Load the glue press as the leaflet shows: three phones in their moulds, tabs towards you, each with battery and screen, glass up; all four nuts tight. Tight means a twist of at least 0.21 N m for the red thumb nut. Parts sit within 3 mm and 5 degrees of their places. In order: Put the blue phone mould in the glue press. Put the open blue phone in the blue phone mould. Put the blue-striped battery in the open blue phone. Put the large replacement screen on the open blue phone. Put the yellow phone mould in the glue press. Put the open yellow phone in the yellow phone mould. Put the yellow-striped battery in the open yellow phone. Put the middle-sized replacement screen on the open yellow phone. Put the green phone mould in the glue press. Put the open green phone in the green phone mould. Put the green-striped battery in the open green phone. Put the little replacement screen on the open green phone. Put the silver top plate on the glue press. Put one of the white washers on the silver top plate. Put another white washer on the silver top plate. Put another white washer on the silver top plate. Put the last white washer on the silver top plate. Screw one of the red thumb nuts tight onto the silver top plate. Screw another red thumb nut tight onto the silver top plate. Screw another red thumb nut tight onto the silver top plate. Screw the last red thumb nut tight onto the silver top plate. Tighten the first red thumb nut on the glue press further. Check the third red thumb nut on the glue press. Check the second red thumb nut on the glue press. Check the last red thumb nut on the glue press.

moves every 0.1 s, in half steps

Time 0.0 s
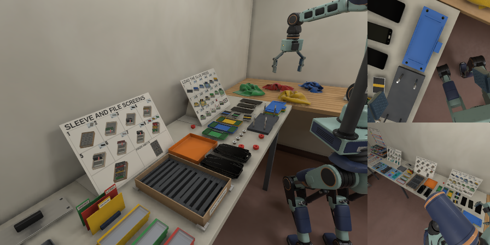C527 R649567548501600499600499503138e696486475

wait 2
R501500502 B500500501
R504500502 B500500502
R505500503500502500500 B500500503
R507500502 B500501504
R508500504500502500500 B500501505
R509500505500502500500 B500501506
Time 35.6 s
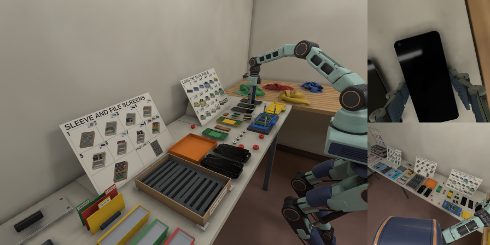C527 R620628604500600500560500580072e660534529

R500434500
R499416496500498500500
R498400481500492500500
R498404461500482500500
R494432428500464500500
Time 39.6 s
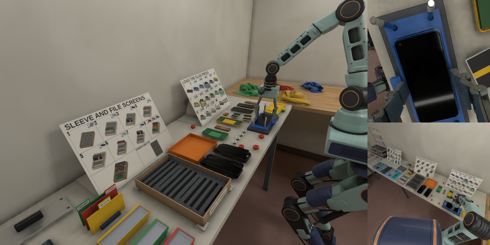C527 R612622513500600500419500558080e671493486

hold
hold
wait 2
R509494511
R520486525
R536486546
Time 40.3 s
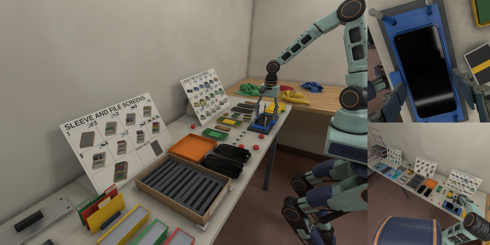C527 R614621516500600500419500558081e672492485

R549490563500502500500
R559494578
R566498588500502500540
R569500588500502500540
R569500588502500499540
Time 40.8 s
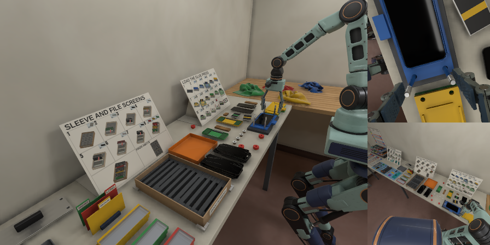C527 R630619537499600499419500559090e680494490

R569500588502500499536
R568500586502502499500
R562500579
R549502566
R537502547
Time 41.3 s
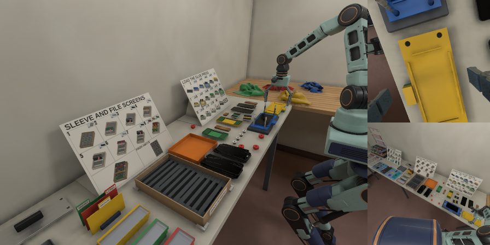C527 R647619558500600499420500560126e687498499

R525502531
R511500514
hold
R500500500
hold
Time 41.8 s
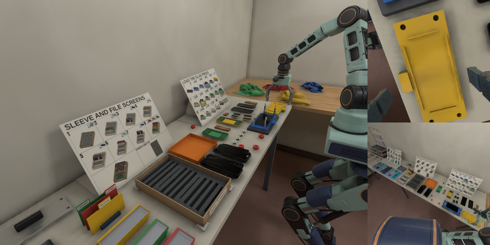C527 R651619562500600500420500560126e688499501

R500502500
R499516498e506508511
R499530498
R500536500
R499536498
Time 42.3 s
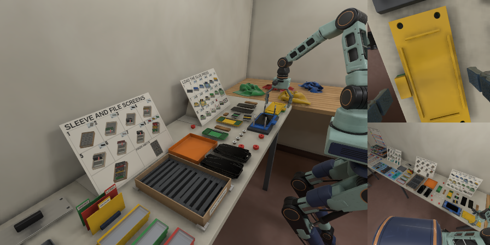C527 R651626562500600500420500560126e689501504

R499530498
R500520500
R500508500
R500504500
hold
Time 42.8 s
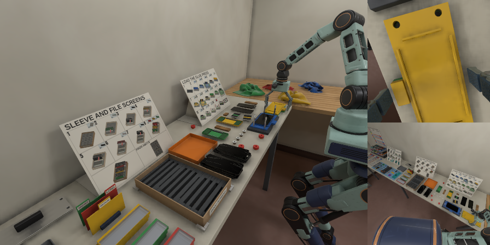C527 R651630562500600500420500560126e688503506

hold
R500498500500500500476
hold
R500500500
hold
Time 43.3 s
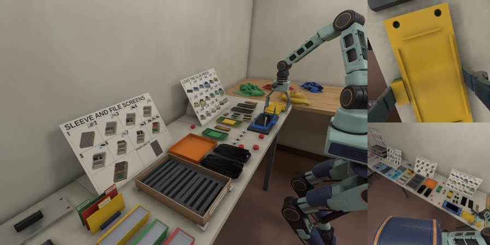C527 R651629562500600500420500560111e688503506

hold
hold
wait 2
R500484500
R500462500
R500430500
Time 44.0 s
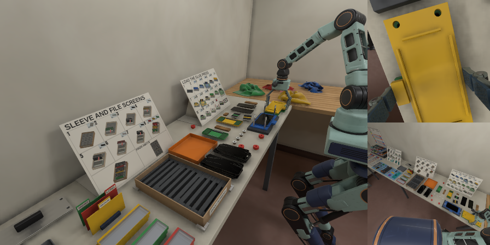C527 R651627562500600500420500560111e689502504

R496410495
R469410471
R444428442499498498500
R424456423
R415480414
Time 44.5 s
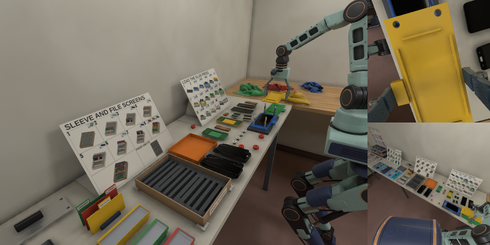C527 R640606551500600500419500559111e684493489

R412494411498498501500
R416498413
R429500426
R444500442
R462500461498498501500
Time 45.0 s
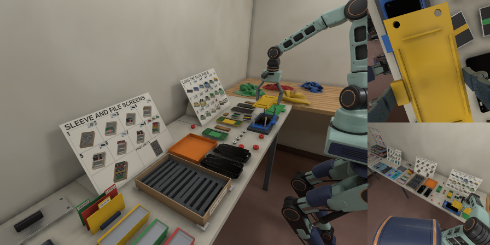C527 R619605530501600500419500559111e677491482

R475498474
R487498487
hold
R500500500
hold
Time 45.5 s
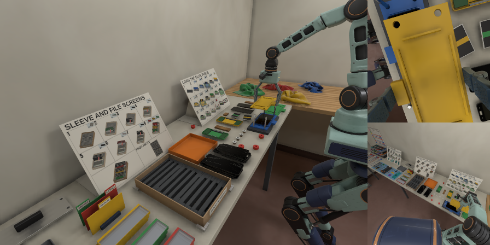C527 R616605527500600500418500558111e676491481

R499500498
R498502484
R496504465
R492506445
R491508436
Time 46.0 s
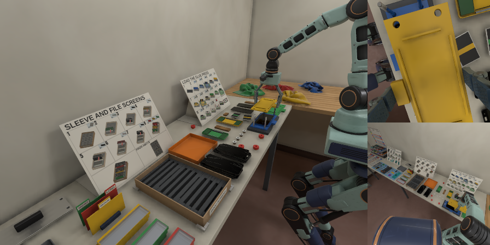C527 R615606520500600500419500558111e676490478

R494508447
R494506464
R496506482
R501506494
R502510499
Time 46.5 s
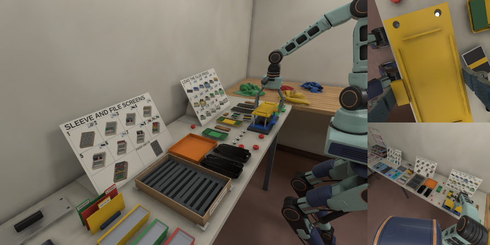C527 R613608511500600500418500558111e675489474

R500512500
R498516501
R500518500
R500520500
R500518500e499506521
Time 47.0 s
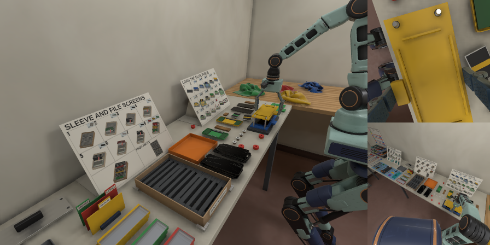C527 R613613511500600500418500558111e674490478

R500510500
R502504499
hold
hold
R500512500
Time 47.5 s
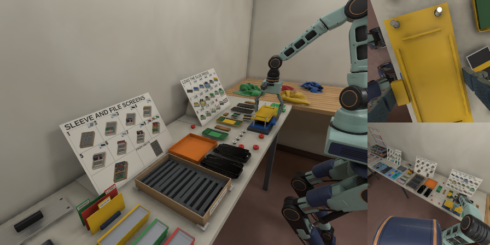C527 R614615511500600500418500558111e674490479

R500524500
R500530500
R500530500
R500524500
R500516500
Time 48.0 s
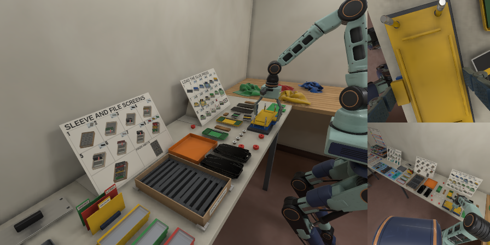C527 R613622511500600500418500558111e672492485

hold
hold
hold
R500500500500500500514
R500500500500500500511
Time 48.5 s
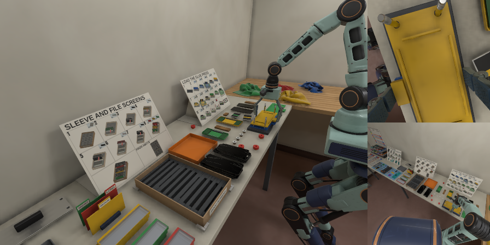C527 R613623511500600500418500558116e672493486

hold
hold
hold
hold
R502480499500502500500
R497460500500508500500
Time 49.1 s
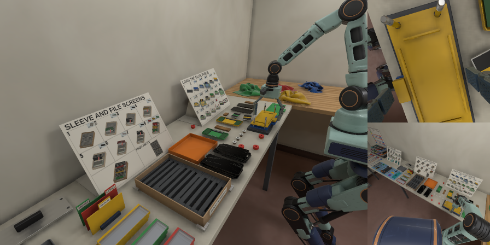C527 R614620511500600500419500559122e672492484

R482450504500530500500
R461450508499554498460
R426466513499572498460
R397486518498582501460
R382498522498584501466
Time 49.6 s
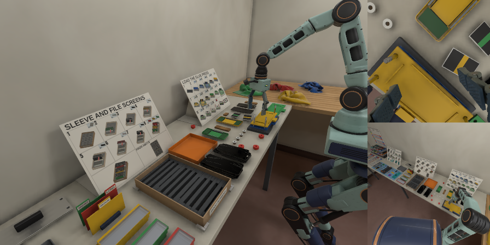C527 R595611515500600500468500595093e666494485

R379500521500584500500
R381502520500584500500
R385506519501584502500
R406514516501574502500
R429520513501562502500
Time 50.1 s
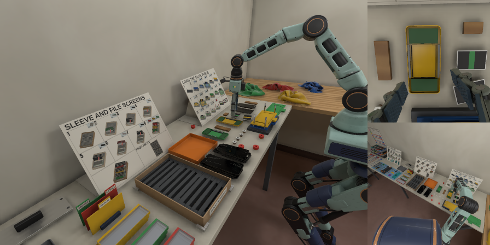C527 R566613520501600499541500591079e642507493

R456524509501546504500
R481524505501530504500e487514506
R497514502501516502500e498506507
hold
R500500500
hold
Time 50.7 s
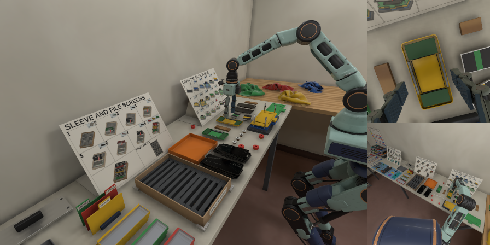C527 R561617521500600500559500581079e637511495

R500502500
R500514500
R500530500
R500538500
R500536500
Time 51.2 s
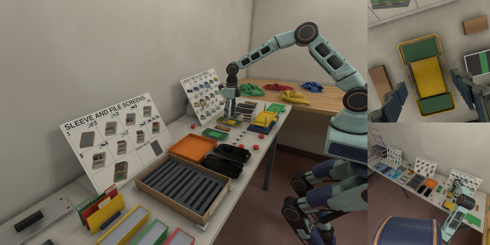C527 R561624521500600500558500581079e636513496

R500528500
R500518500
R500508500
hold
hold
R500500497500498500489
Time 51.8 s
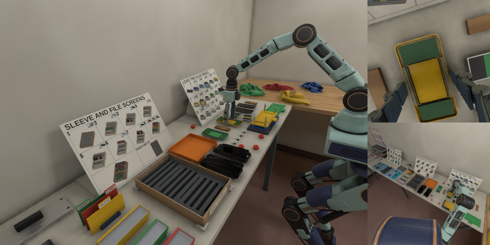C527 R561627521500600500558500581079e634515496

hold
R500500500
hold
hold
R500500500500500500495
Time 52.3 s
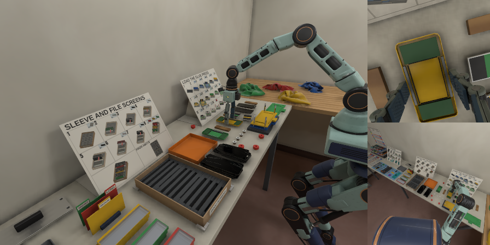C527 R562627521500600500558500582071e634515496

hold
hold
R500484500
R500464500500504500500
R500440500500518500500
R503424500500532500500
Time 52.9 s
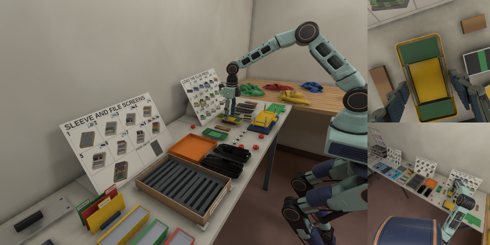C527 R562620521500600500563500578071e636512494

R513416497500548500500
R532418495500558500500
R561438490500562500500
R587464488499564498500
R604482484497564500500
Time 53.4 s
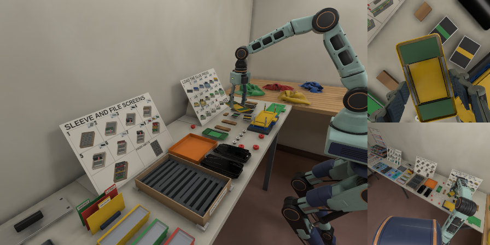C527 R574602519499600501594500534071e648499483

R613494482499562498500
R616502483499564498500
R612510483499564498500
R597526487499564498500
R577540488498560497500
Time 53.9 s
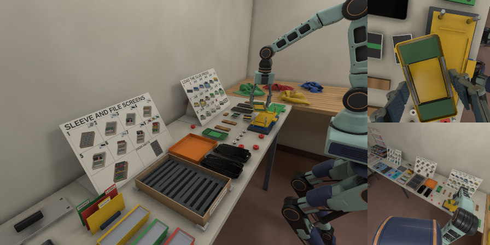C527 R602603514499600501598501480071e666489470

R549550492498552497500
R526550497499540498500
R510542500502526499500
R503528500502516499500
R502514499500508500500
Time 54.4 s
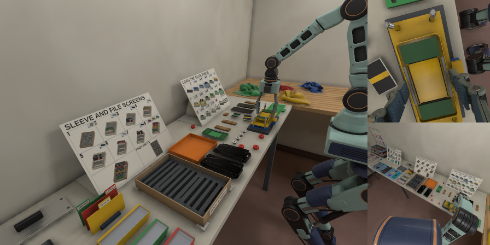C527 R611615513501600500582500443071e665490471

hold
hold
hold
R497504500502498499500
R497510500
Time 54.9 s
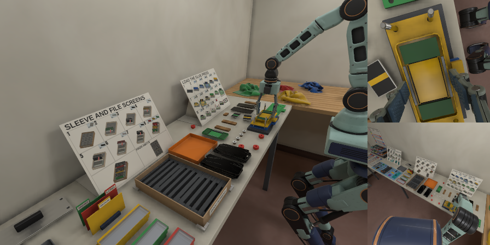C527 R612616513501600500582500442071e664490471

R497510500
R500508500
hold
hold
hold
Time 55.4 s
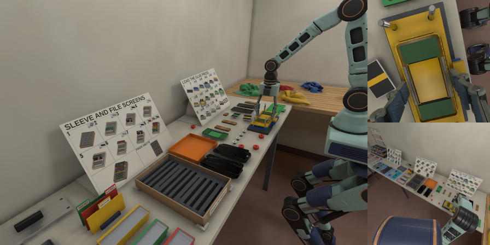C527 R611618512501600501582500443071e663490472

R500500500500500500514
R500500500500500500509
hold
hold
hold
hold
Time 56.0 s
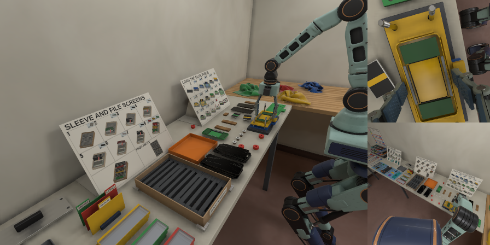C527 R611618512501600501582500443080e663490472

R500482500
R500462500500494500500
R500444500500474500500
R498434501500454500500
R489430511500436500500
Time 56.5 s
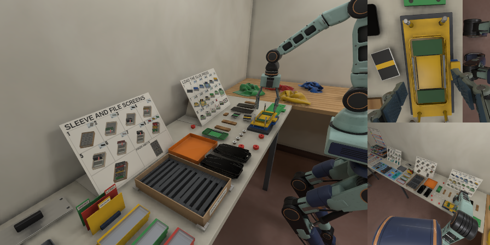C527 R611607513500600501591500459080e669488467

R474436525500422500500
R455458543499416498500
R442482556499416498500
R439508561499414498500e455526566
R444528555500414500500e458530569
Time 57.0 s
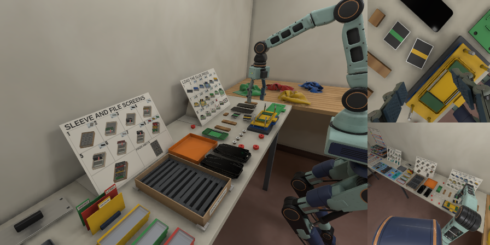C527 R598599526501600500590500543080e663492476

R457550542501416502500e464530561
R471566528501418502500e472528552
R484570515501428502500
R492564506501440502500
R498548501501458502500
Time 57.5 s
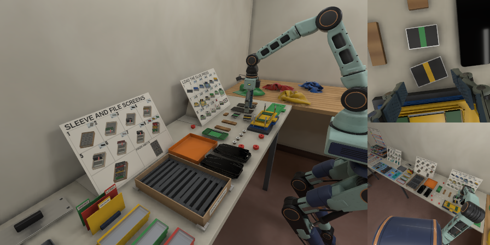C527 R592615531500600499544500590080e655499490

R500532500501476502500
R502516499501488502500
hold
hold
hold
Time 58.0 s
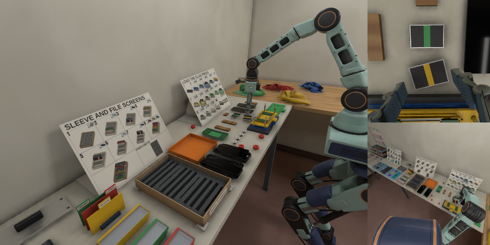C527 R592618531500600500536500593080e655500492

R500516500
R500530500
R500538500
R500536500
R500530500
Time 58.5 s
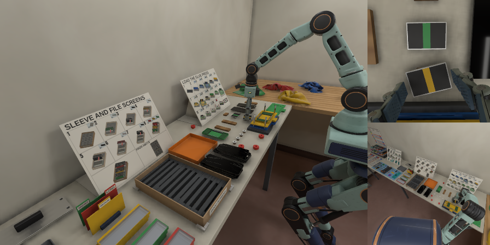C527 R592626531500600500536500593080e652503495

R500520500
hold
R500502500
hold
R500500500500500500490
hold
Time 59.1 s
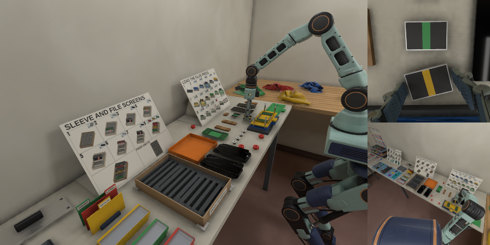C527 R592628531500600500536500593079e651504496

hold
hold
R500500500500500500497
R500500500500500500497
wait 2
R500482500
R502462499500502500500
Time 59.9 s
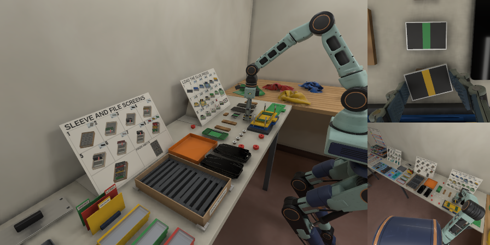C527 R592626531500600500536500593072e652503495

R509438493500508500500
R521426481500516500500
R548444454500520500500
R572474430499520498500
R572494430499518498500
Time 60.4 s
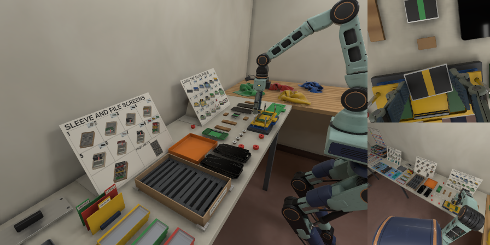C527 R604612520500600500551500586072e662493481

R558506444499516498500
R538514465499512498500
R521516478499508498500
R508512491
hold
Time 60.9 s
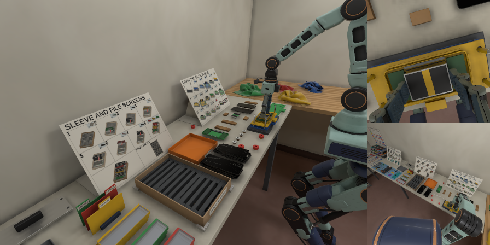C527 R611616513500600500557500582072e667490474

hold
hold
R500504500
R500510500501500502500
R500512500
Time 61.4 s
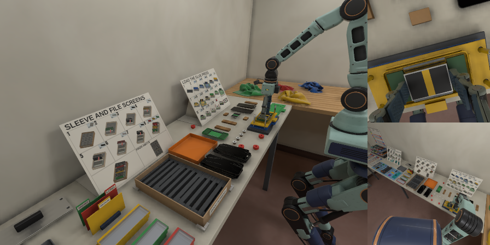C527 R611617513500600500557500582072e667490474

R500510500
hold
hold
hold
R500500500500500500508
hold
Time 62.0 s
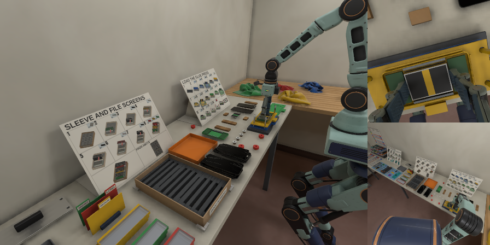C527 R611618513499600501557500582077e666490475

hold
hold
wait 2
R496486511
R490472526
R478472556
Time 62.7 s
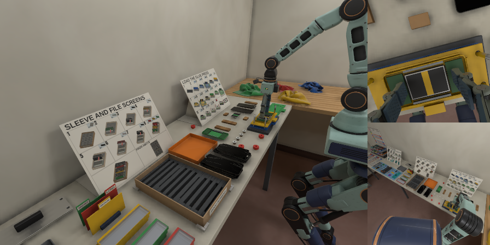C527 R611616514499600501557500582080e667490475

R467480584500500500494
R460490605
R457496613
R455502614500502500500e463550582
R455506614
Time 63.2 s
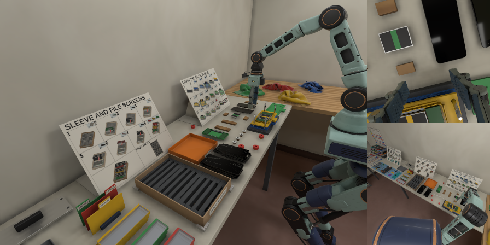C527 R601612540500600500557500582074e658500493

R462514607
R465520588
R476526557
R488528527
R495518509
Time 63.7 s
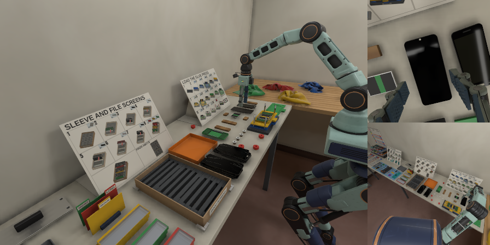C527 R592618563500600499558500581074e650513507

hold
hold
hold
R500516500
R500532500
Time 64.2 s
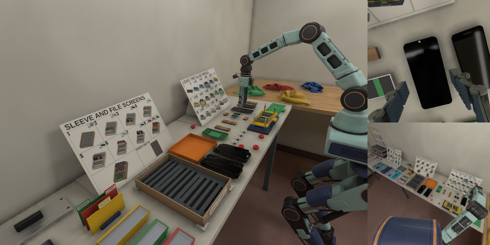C527 R592620563500600500558500581074e650513508

R500538500
R502536499
R502528499
R500520500
hold
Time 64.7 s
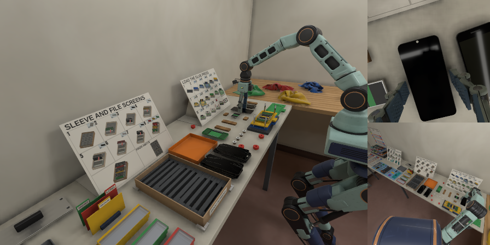C527 R592628563500600500558500581075e648516510

hold
R500500500500500500490
R500500500
hold
hold
hold
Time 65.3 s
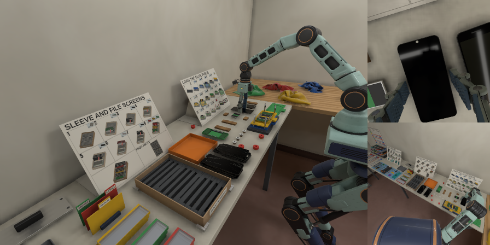C527 R592628563500600500558500581075e648516510

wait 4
R500500500500500500496
hold
hold
R500482500
R500458500
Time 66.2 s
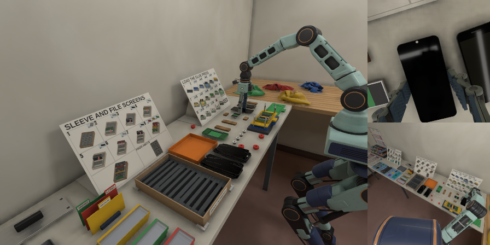C527 R592628563500600500558500581067e648516510

R500428500500494500500
R500408497500486500500
R506402485500466500500
R512414470499444498500
R524440440499434498500
